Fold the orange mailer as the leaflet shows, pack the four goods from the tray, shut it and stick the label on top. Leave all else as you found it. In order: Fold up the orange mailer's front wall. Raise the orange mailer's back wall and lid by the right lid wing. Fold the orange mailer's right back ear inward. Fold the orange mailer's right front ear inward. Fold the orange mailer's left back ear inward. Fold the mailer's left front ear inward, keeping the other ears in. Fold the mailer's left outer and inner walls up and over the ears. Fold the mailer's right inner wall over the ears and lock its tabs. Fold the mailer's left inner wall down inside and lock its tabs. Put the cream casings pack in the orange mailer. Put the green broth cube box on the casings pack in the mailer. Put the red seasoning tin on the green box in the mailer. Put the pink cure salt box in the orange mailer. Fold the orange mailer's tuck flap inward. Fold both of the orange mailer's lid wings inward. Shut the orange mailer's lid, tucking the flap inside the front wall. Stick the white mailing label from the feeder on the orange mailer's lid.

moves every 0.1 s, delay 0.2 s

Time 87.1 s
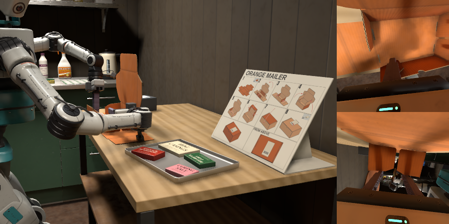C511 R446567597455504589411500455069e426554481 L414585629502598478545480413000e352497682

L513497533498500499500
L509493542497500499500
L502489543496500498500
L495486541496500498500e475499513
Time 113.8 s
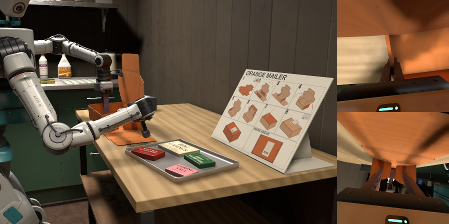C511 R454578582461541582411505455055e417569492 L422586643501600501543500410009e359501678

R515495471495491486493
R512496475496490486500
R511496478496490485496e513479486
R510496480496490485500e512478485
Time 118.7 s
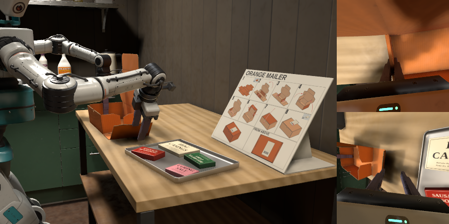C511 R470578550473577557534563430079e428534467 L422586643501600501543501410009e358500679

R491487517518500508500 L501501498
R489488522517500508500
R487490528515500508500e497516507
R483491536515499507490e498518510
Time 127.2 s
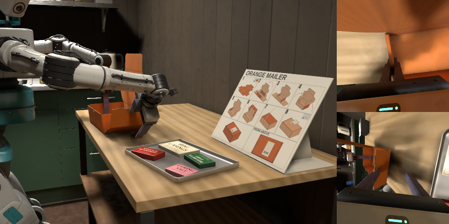C511 R466572558464556575525583450092e431520465 L422587643501600500543500410009e359501678

R483493535510500505500
R483494535506500503480e506505508
R483494534
R484495532496500498495
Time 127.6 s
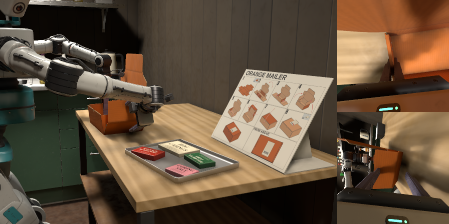C511 R459569573460538583517592466077e433523468 L422586643501600501543500410009e359501678

R485498529489500496500
R488501524485500493497
R491504519484500492500
R494507514483500492500
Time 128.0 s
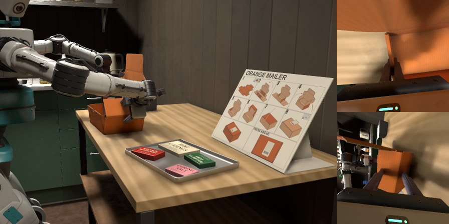C511 R452567586462547579520588457065e436522472 L422586643501600501543500410009e359501678

R496509509483500492500
R497508506483500492496
R498507504482500492500
R498507505482499492496
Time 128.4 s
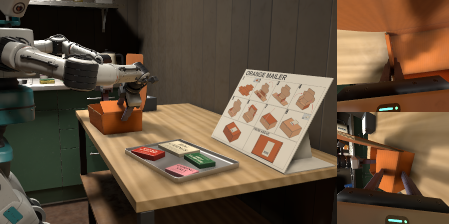C511 R450569591469570565530572437062e442520480 L422586643501600501543500410009e359501678

R498507504483499492500e514488527
R498508503483500492500
R499510502483500492500
R499512502483500492500
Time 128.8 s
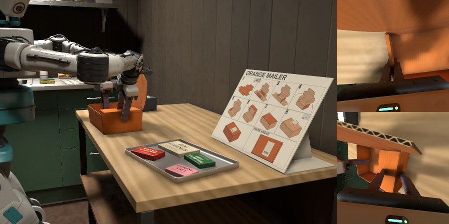C511 R449572592479588543538548421058e448515492 L422587643501600501544501410009e359500678

R499514501483500492500
R499517501483500492492
R499520501483499492500
R502522495486499493500
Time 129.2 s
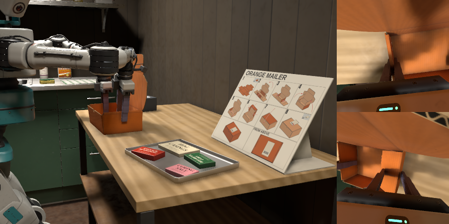C511 R449576593491598519542521412058e452512507 L422586643501600501544500410009e359501678

R507524485491500496500
R508522482496500499460
R505510489499500500460
R503503495499500500469
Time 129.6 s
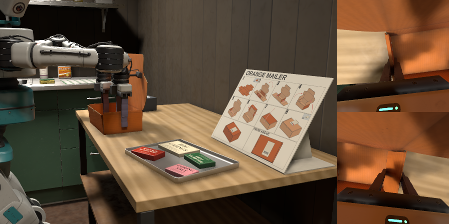C511 R451585589500600501544501410041e452513513 L422586643501600501544500410009e359500678

R500500500500500500500
hold
hold
hold
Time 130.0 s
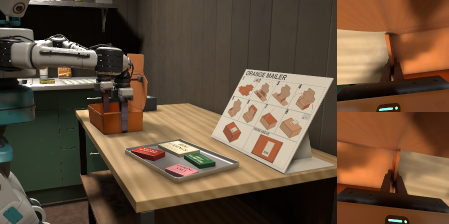C511 R452587587500600500543500410010e452514512 L423587643501600501543500410009e359501678

hold
hold
hold
hold
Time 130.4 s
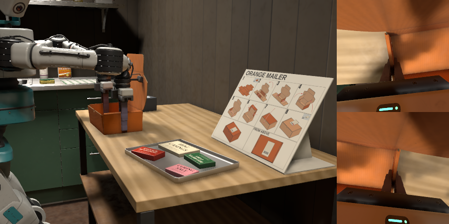C511 R452587587500600500543500410008e452514512 L422586643501600501543500410009e359501678

R500500501500500500508 L500501500500500501521
hold
hold
hold
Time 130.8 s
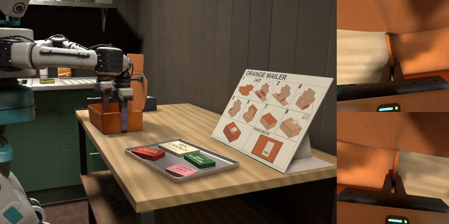C511 R452587587500600500543500410008e452514512 L423586643500600501543500410009e359501678

R500500500
hold
L499496500
L500478500
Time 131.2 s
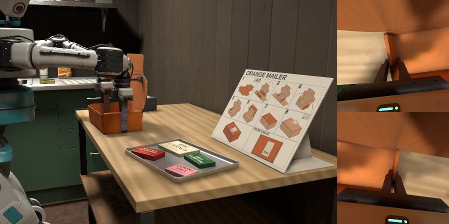C511 R452587587500600500543500410009e452514513 L423587643500600501543500410030e359501678

L500457500500500500497
L500447501
L500450499500500499500e492474499
L500465494500501493497
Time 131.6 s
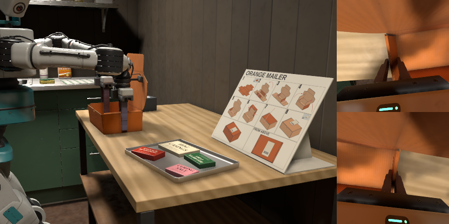C511 R452587587500600500543500410009e452514512 L423574642500600500543500410029e357494678

L501480485499503486500
L503489474499504483497
L505491464499504482500
L506494456499504483497
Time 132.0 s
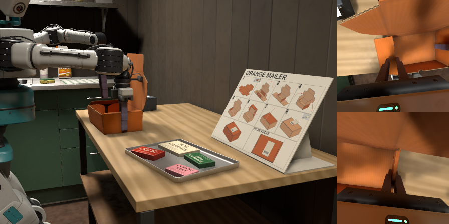C511 R452587587500600500543500410009e452514512 L423561638515599500541494409021e351488681

L507496452499504483500
L509497452499504482497e513495489
L511499453499504482500e517496486
L513500452498503484497e524501480
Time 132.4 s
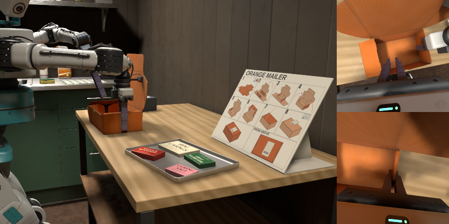C511 R452587587500600500543500410009e452514512 L426558619540592498532484407015e354486678

L515501450498503485500e529506476
L517502450499503485497e532510471
L517504452499503485500e531513469
L515504459499504484497e526516471
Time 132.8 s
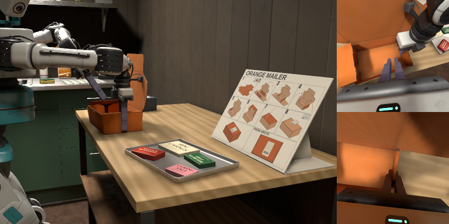C511 R452587587500600500543500410009e452514512 L432558598561579494523476406008e366487668

L512506468499504483500e520520478
L508514483499503488500
L505520496500501495500
L504520502
